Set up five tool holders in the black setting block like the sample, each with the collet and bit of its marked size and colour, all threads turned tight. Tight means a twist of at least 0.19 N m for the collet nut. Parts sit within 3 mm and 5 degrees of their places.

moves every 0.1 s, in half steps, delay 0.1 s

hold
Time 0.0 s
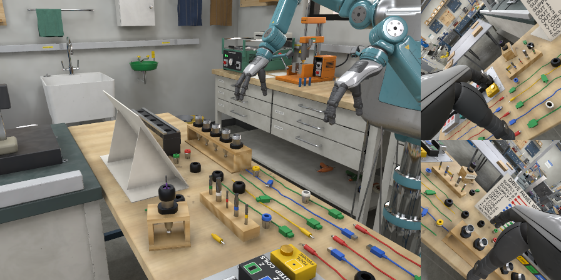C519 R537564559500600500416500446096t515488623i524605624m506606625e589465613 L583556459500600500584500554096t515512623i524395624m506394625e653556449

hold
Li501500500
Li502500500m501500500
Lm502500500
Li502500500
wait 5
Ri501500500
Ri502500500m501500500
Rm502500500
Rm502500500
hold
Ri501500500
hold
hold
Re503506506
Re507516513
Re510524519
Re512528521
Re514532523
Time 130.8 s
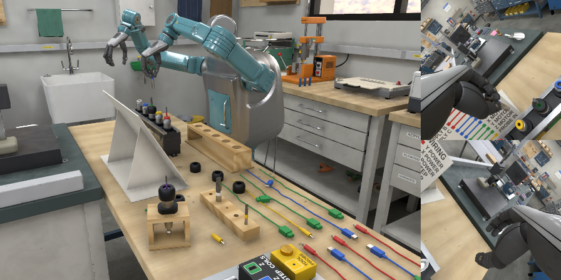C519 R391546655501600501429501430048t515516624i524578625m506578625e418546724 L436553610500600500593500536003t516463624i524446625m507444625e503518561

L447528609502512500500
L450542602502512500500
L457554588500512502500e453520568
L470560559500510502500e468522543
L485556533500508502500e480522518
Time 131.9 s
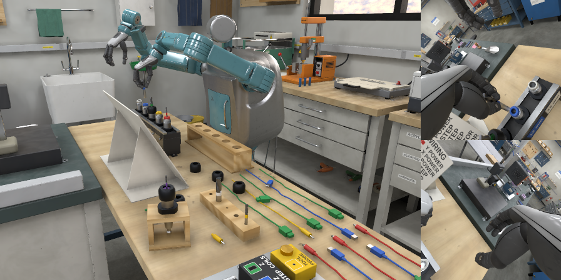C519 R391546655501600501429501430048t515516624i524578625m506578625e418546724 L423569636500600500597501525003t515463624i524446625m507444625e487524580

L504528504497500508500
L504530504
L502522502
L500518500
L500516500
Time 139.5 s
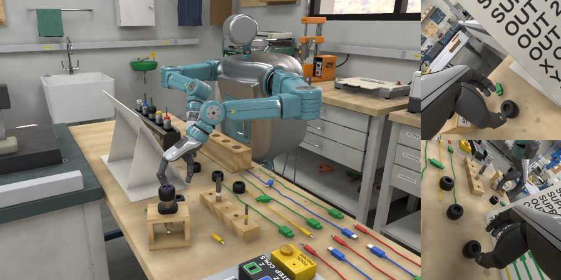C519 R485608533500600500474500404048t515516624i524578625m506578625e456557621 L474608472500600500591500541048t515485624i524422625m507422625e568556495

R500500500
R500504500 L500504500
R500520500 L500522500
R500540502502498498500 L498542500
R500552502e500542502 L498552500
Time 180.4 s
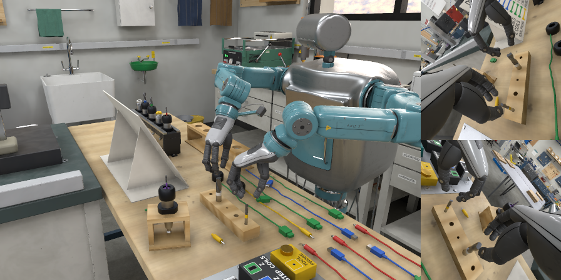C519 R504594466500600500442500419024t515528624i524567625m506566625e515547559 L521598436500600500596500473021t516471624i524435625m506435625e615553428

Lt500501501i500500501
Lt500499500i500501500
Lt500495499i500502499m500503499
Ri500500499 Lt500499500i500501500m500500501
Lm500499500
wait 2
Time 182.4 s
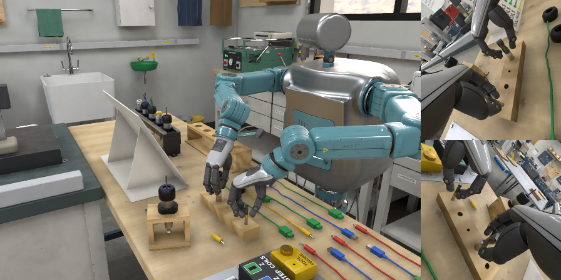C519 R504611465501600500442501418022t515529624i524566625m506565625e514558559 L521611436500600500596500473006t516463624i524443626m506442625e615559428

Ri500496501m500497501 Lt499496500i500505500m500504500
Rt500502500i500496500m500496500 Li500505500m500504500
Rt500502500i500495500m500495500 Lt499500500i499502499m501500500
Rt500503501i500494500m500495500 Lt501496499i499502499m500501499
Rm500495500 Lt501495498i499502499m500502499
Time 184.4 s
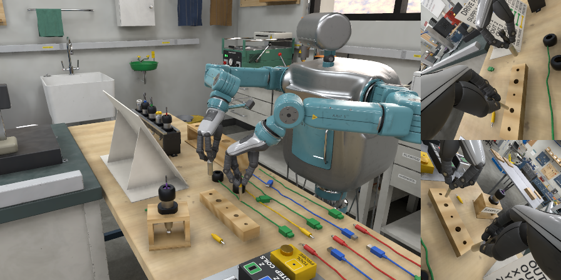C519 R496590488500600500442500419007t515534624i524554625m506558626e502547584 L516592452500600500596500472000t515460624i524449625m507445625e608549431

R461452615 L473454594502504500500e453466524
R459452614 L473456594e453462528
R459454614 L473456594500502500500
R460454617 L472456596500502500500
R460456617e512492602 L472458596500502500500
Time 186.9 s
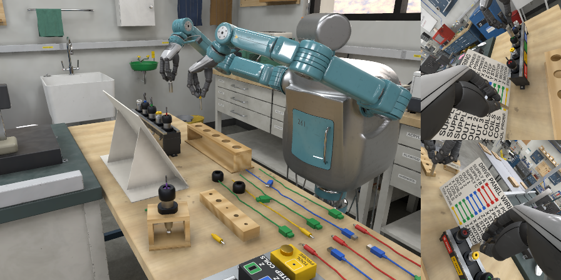C519 R458554599500600500442500418008t516534624i523554625m507558626e516547656 L490559543500600501594500465000t515460624i524449625m507445625e566525488

B507460500
B508451499
B509445499
B510441500
B511438500
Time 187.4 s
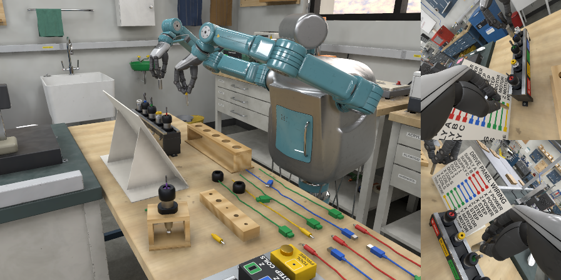C519 R441555620500600500442500419008t516534624i523554625m507558626e497547679 L473559564500600501594500465000t515460624i524449625m507445625e547525511

B511438500
B510441500
B509446500
Rt499511497 B508453499
B506462499
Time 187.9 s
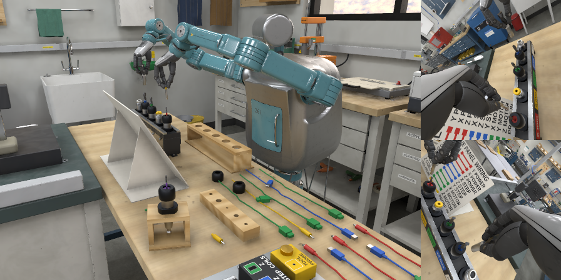C519 R421555644500600500442500419008t516534624i523554625m507558626e480547700 L453559588500600500594500465000t515460624i524449625m507445625e529525532

B504473500
B503484500
hold
hold
hold
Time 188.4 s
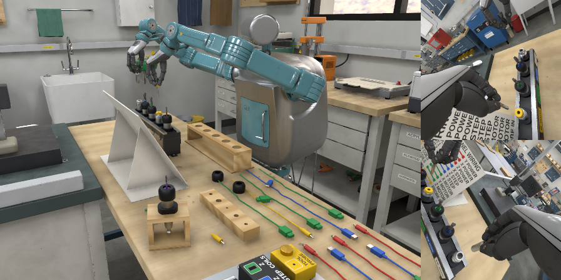C519 R412555654500600500442500419008t515534624i523554625m507558626e472547710 L445559598501600500594500465000t515460624i524449625m507445625e521525542

hold
hold
hold
hold
R500528502 L500520502
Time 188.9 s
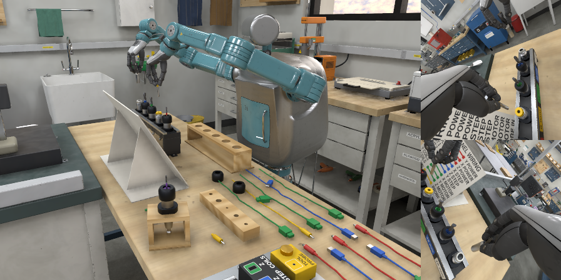C519 R413555654500600500442500419008t515534624i523554625m507558626e472547710 L445559598500600501594500465000t515460624i524449625m507445625e521525542

R498558504 L498542504
R497572506 L497552506
R498564504 L498546504
R500538502 L500526502
hold
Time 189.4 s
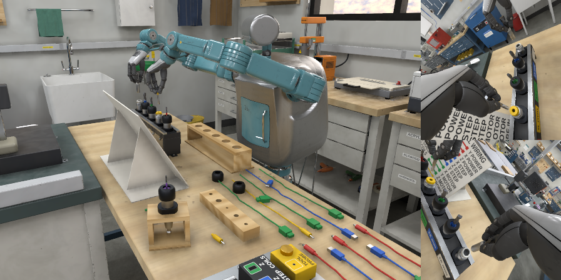C519 R412568655500600500442500419008t515534624i523554625m507558626e475551715 L444569599500600500594500465000t515460624i524449625m507445625e520530540

L500500500
hold
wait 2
L502500498
R500500500
hold
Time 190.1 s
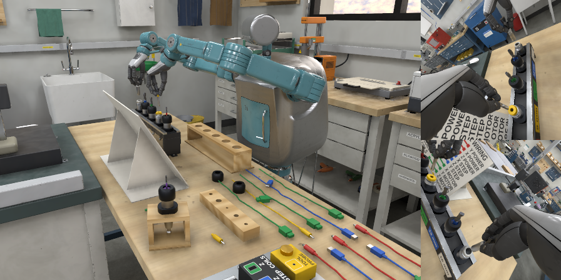C519 R412569655500600500442500419008t515534624i523554625m507558626e475552715 L445570599500600501594500465000t515460624i524449625m507445625e519530540

hold
hold
R502514500 L500516502500500504500
R502528502498500502500 L500530502499500506500
R502528502 L500530502500500504500
R502520500 L500520500
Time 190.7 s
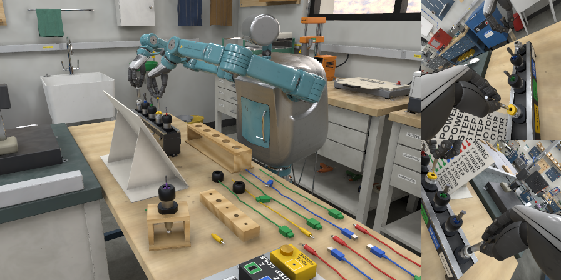C519 R413573655499600499442499419008t515534624i523554625m507558626e477553717 L444574599498600500594502465000t515460624i524449625m507445625e519532538

R502516500 L500514500e502498498
R500514500 L500514500e502498498
R500514500 L500516500e498508496
R500518500 L500518500e497516492
R500524500 L500522498e497524490
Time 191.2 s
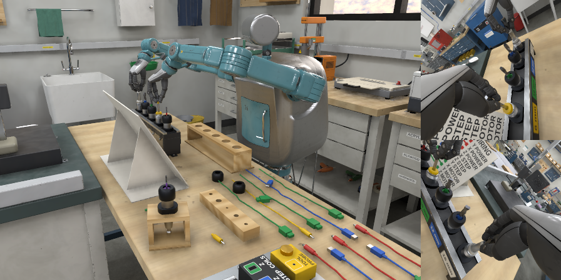C519 R413578655499600499442498419008t515534624i523554625m507558626e478554718 L444578599497600500594502465000t515460624i524449625m507445625e519533537

R500524500 L500526500e497522492
R500524500 L500526500e497520494
R502524502 L502524502e496514498
R500518502 L500516500
hold
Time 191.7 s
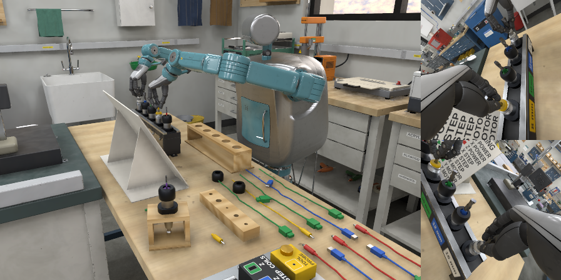C519 R413584655499600499442498419008t515534624i523554625m507558626e479555719 L445584599497600500594502465000t515460624i524449625m507445625e518537536

R500502500 L500502500
hold
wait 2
Rt500506498i500499500m499496498 Lt500498499i500501499m500501499
Rt501500500i500499500m500499500 Lt500502500i500496500m500498500
Rt500499500i500501500m500501500 Lt500507500i501492500m500494500
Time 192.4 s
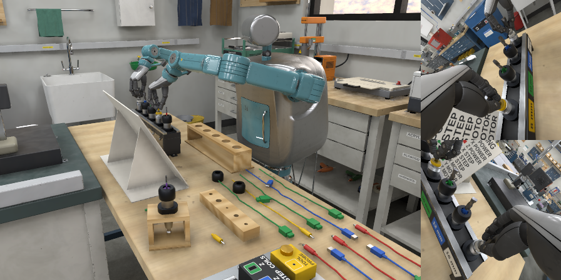C519 R413584655499600499442498419008t515534624i523555625m507558625e479556719 L444585599497600500594502465000t515460624i523449625m506445625e518538536

R500498500t500498500i500502500m500502500 L500498500t500508500i501491501m500493500
R500474500t500498500i500503500m500502500 L500480500i500491500m500494500
R500446500t500501500i500500499m500499500 L500458500t500502500i500496500m500498500
R500434498t500496500i500506500m500505500 L502446498t500506501i499494500m500495501
R505436492t500491500i500512501m500510500 L505448494500498502500t500511500i500490500m500490500
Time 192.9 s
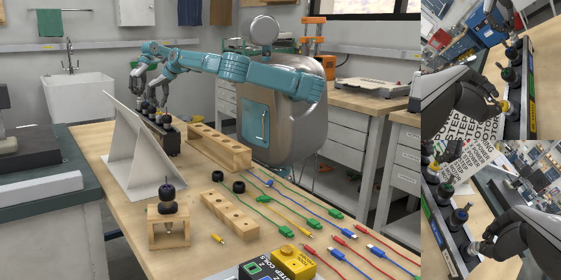C519 R413577655499600499442498419012t516532625i524557624m507560626e477554717 L445579599497600500594502465015t515468624i524438625m507438625e518535537

R519454472500498500500t500485500i500516501m500516500 L514460481t500516500i500485500m500485500
R535470447t500486500i500516501m500514500e487486487 L526472464500496500500i500487500m500488500
R550484421500496498500t500491500i500511500e483484484 L540482444500494498500
R564490402500494498500e476484476 L549492430500494498500i500497500
R569498392500494500500e473488469 L556504421500494500500e548488418
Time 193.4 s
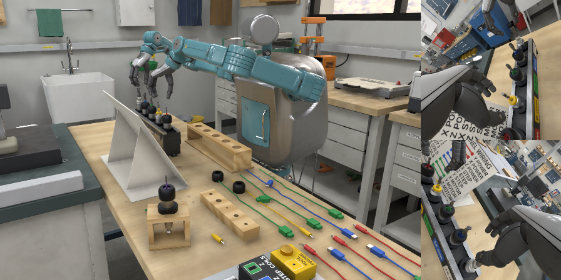C519 R421568642499600499444499417047t515516625i524577626m507578626e473550713 L451571590497600500595503468047t515484624i524422625m507422625e525530525

R569500392500494500500 L558508419500492500500
R571504392500494500500 L560512420500492498500
R571506392500494500500 L558516419500494496500
R571508392e462480436 L556518419500494498500
R571510392500494498500e463476426 L558520421500492498500
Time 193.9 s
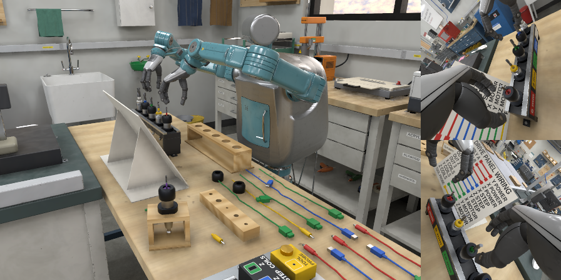C519 R440568613499600500448499415049t515515625i524578626m507578626e463546698 L467574568497600500597503474048t515484624i524422625m507422625e541531504

R571512394500494498500e464478414 L560522422500492498500
R571514394498494500500e469480408 L558522421500494498500
R569516394498494500500e474484401 L556524421498494498500
R569516394500494500500e480480394 L556526421498492498500
R569520394500494500500 L556526421500492498500e584520462
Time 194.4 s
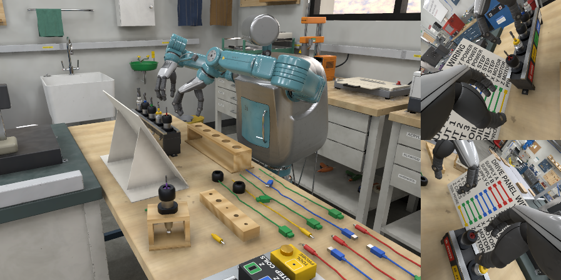C519 R457571587500600500452499412049t515515625i524578626m507578626e457542679 L481579549497600500598503480048t515484624i524422625m507422625e557535491

R569520392498494500500 L556526421500494498500
R571524394 L558528423500494498500
R569528396500496500500 L558532423500492498500
R569530396500494500500 L556532423500492498500
R569532396498494500500 L554532423500492498500
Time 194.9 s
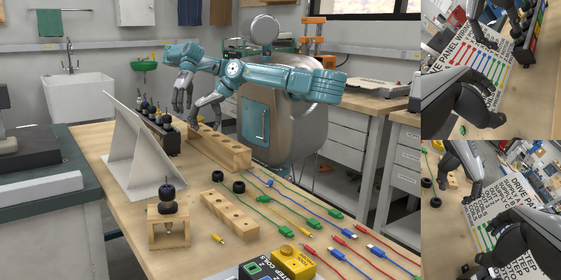C519 R475577559500600500456500410049t515515625i524578626m507578626e456539648 L496587528498600500599502487048t515484624i524422625m507422625e580544483

R568536398498494500500e538510395 L556536425500492498500
R566542400498494500500e548512396 L556536425498492498500
R564548400498494500500e554522401 L554538425498494498500
R562556404498494500500e557532409 L551542427500494500500
R555568413498494500500e558542417 L549546430500492500500
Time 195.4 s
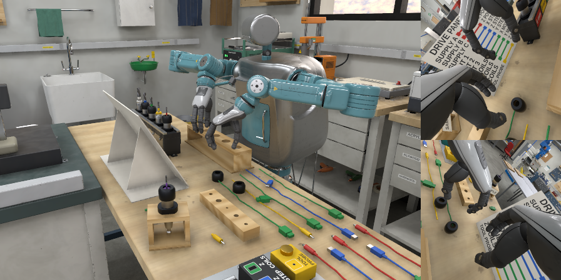C519 R495589529500600500461501408049t515515625i524578626m507578626e471544614 L512597506499600500600501494048t515484624i524422625m507422625e608554484

R547576426500494500500e555546433 L544546438
R531576449e538552458 L532544457500496498500
R515566471498498500500e520558478 L521540474500496498500
R503540490e505542494 L509524487
R500514498 L502508496
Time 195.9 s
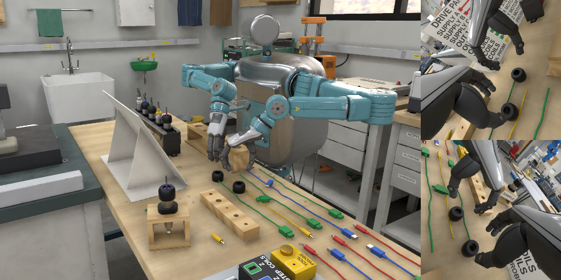C519 R504606515501600501465501407049t515515625i524578626m507578626e480555603 L521608494500600501600500498048t515484624i524422625m507422625e617557487

hold
hold
R496522500500498502500 L498520500500498500500
R496544500e498536504 L498540500
R498554500e500550502 L500550500
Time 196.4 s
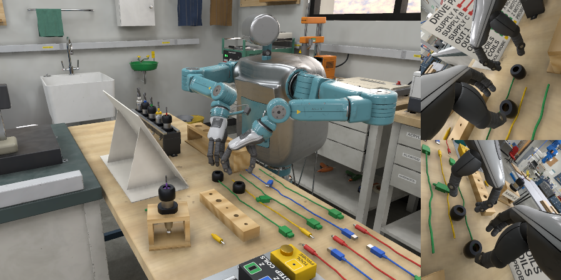C519 R504610514500600500465500406049t515515625i524578626m507578626e480558603 L521610494500600500600500499048t515484624i524422625m507422625e617558487

R498550500t500503500i500498500m500498500e502546502 L500548500t500498500i500503500m500502500
R500544500t500506499m500497499e506544503 L500542500t500496500i500502500
R500538500t500504500i500498500e506542505 L500534500t500497500i500502500m500502500
R500522500t500505500i500495500m500494500e504526502 L500520500t500493500i500505500m500505500
Rt500504500i500494500 L500508500t500496500i500505500m500505500
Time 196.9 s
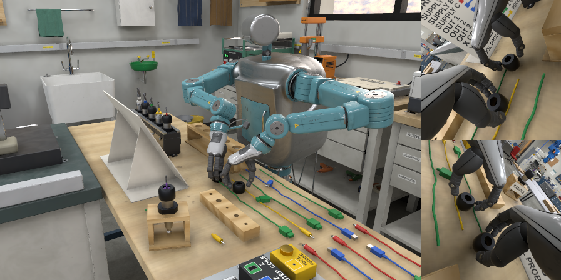C519 R504622514500600500466500406042t515519624i524577626m507576625e481570604 L521622494500600500600500500043t515482624i524424625m507424625e615559486

R500500500t500504500 Lt500496500i500505500m500505500
Rt500499500m500498500 Lt500501500i500501500m500501500
Rt500509498i500495499m499495498 Lt501491498i499505499m500505498
R500496502t501519495i499491498m499491497 L500498500t501481496i499509498m500509497
R500480504500498500500t502527492i499487497m499488496 L500482500t502474493i499513497m499512496
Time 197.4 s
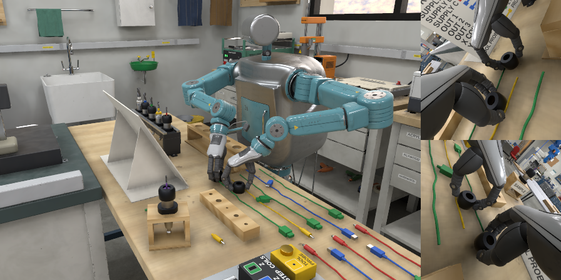C519 R504623514500600500465500406034t515522624i524571626m506571625e481571604 L521623494500600500600500500034t515478624i524428625m507429625e615559486

R495458508498494500500 L498462504500494500500
R483442528498480500500t502525493i498486497m500488496 L491450513498482500500t502475493i498514497m499513496
R469436553500466500500i498486496 L483446526498470500500
R457434572502458500500 L472440541500458500500
R450432583502452500500e429468587 L465436551500450500500
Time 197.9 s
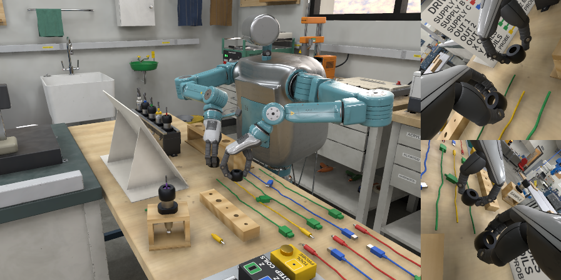C519 R499611522500600499482499402033t515523624i524571625m506570625e473567610 L518612498500600500599500515033t515477624i524429625m506430625e614558486

R447432591500448500500e436470594 L460436554500448500500e410464477
R447434593500448498500 L458436558500448500500
R444436595502448498500 L460438560500446500500
R444438595502448498500 L460440562502446500500
R444438595502448500500 L458442562500446500500
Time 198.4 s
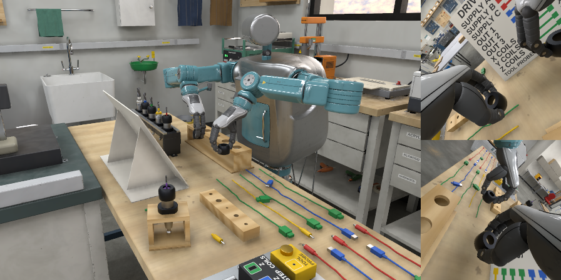C519 R484592549500600499532500405033t515523624i524571625m506570625e456560639 L507594514500600500577500563033t515477624i523429625m506430625e582546482

R444440595502448500500e486494537 L458442562500448500500e366436539
R444442597502450498500e488488557 L457444564500448500500e379422560
R444444599500450498500e491480555 L456444564500448500500e394406576
R444442599500448500500e493478546 L455444566500446500500e410398594
R444444597502448500500e497480532 L457446566500446500500e427400605
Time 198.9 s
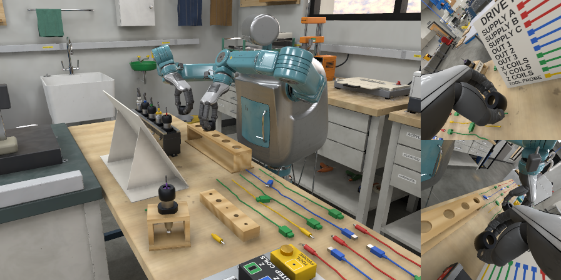C519 R469577574499600499571500430033t515523624i524571625m506570625e453557654 L495579531500600500539500592033t515477624i523429625m506430625e552524499

R442446597502448500500e498478524 L456448564500448500500e440410617
R442448599502448500500e500472522 L456450564500450500500e448430617
R442452599502450500500e502460524 L458456562500452500500e457450612
R445458593502452500500e505446529 L462464555500458502500e460472597
R456472576502460500500e507448527 L472478543500468502500e467492571
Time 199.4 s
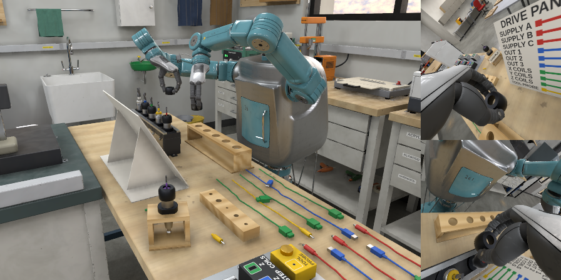C519 R456565597499600499594500465033t515523624i524571625m506570625e453551660 L485568546500600500498500600033t515477624i523429625m506430625e540509524

R468486555502472500500e510450525 L479492530500478500500e477498552
R481496528502486500500e506466517 L488500515500488500500e489498529
Re504484504
R500500502
hold
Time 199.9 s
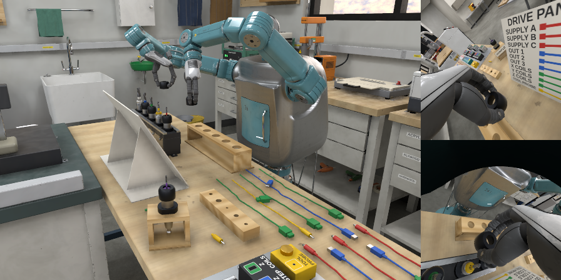C519 R450562607500600500598500482033t515523624i524571625m506570625e455541665 L481566552500600500483500599033t515477624i523429625m506430625e535508536

R500500500t503526492 Lt501474492m500511496
B501494500
B503482500
B505469500
B507457500
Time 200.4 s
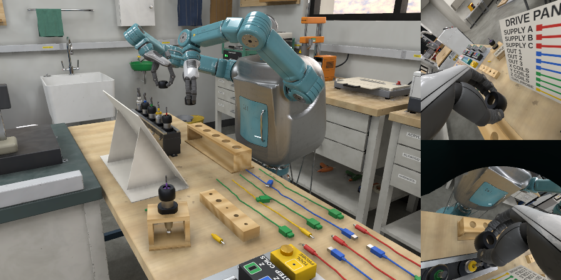C519 R447562611499600500598501481033t515523624i524571625m506570625e453541667 L479566555500600500483500599033t514477624i523429625m506429625e533507538

B509449500
B510443500
B510440500
B510440500
B509443500
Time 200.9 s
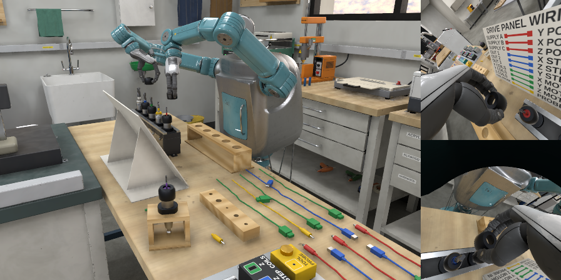C519 R427562635499600500598500481033t515523624i524571625m506570625e434541690 L459566580500600500484500599033t514477624i523429625m506429625e515507561

B509449501
B507458501
B505468500
B503480500
B502492500
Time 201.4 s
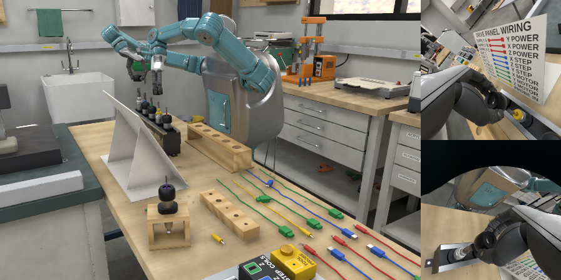C519 R412562654500600500598500481033t515523624i524571625m506570625e417541710 L443566599500600499483501599033t514477624i523429625m506429625e498508581

L502500496
hold
hold
hold
hold
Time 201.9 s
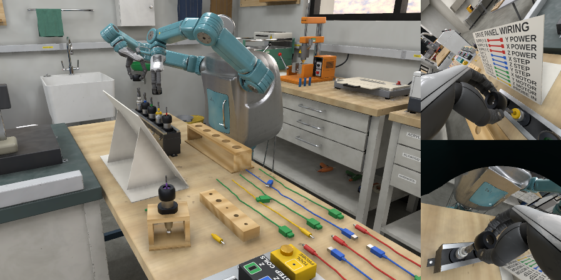C519 R411562654500600500598500482033t515523624i524571625m506570625e416541712 L443566599500600500483500599033t514477624i523429625m506429625e497508583

hold
R502520500 L504516500
R504540500 L506534503t503475493m500511497
R502550500 L504544502
R502548500 L502542500
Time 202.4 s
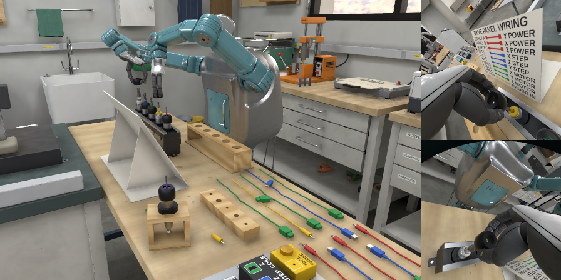C519 R412568654499600500598501481033t515523624i524571625m506570625e416544713 L444571599500600500483500599033t514477624i524429625m506429625e496509582

R502548500 L500542500
R500546500 L500540500
R500546500e499516510 L500540500
R500546500 L500540500t503476493i499513497
R498556502 L498538500
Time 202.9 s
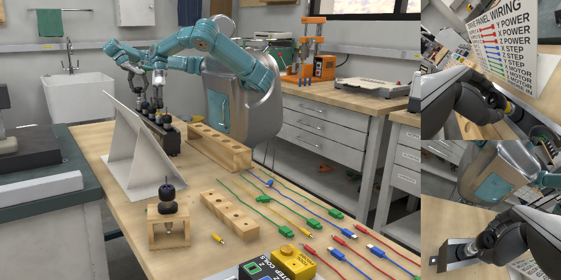C519 R412579654499600499598500482032t515523624i524571625m506569624e415549716 L444582599500600500483500599033t514477624i524429625m506429625e493513581

R496558502 L498538502
R500538500t500508498i499491498m500495499 L500530500
R502530500500506500500t500502501i499494500m500499501 L502522500502508500500t502477494
R500522502500542500500t501496502i500498500m500503502 L500512500502544500500e509508467
R500518504502582498500t501491503i500502501m500508503 L500504500500582500500i498512497m500510497
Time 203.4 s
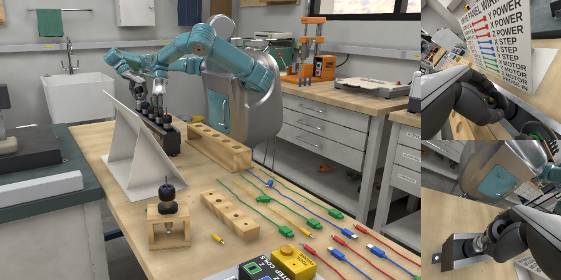C519 R412588654499600499597500476007t514538621i523562624m506557621e415554718 L444590599500600500489500599033t515477624i524429625m506429625e490517580

R500516504502604498500t502489503i501505501m501510504e524504599 L500502500500602500500
R498516504502608498500e531496597 L498502500500608500500
R498514504500610500500i500503501 L498502500500608500500
R496516504500608500500i500501501m500508506 L498502500500606500500
R494516503500606498500m500508506 L498504500500604498500e564524418
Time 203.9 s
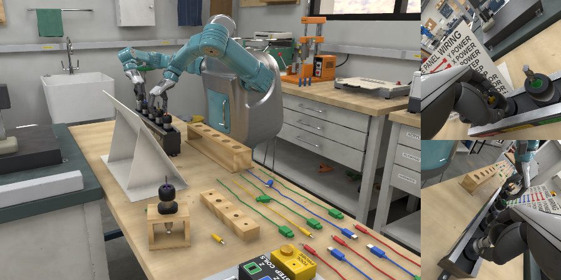C519 R413589654499600499530500405023t515527624i524567625m507561620e423554744 L444590599500600500580500560033t515477624i524429625m506429626e504518558

R493518505502604498500m499508507 L498504500500602498500
R498508502500600498500m500504503 L500502500500600500500e561536434
R502498500498596500500m500499500 L500502498502596500500
R502498500498592500500m500498498 L500504498502590500500
R500498500498586500500e485480470 L498504500500584500500
